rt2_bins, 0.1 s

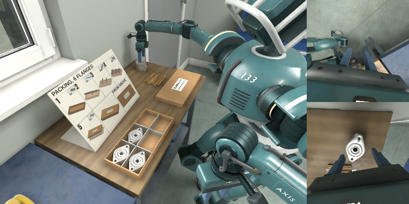R 340 -699 86, 1 0 -100, -41 -91 -1, 80. L 310 298 180, 0 0 -100, 100 0 0, 36. Base. Camera 515 497 679, -16 -76 -63, -98 21 0

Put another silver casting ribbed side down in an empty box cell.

0 130 129 124 128 128 127 69 128 128 128 128 128 128 171 128 128 128
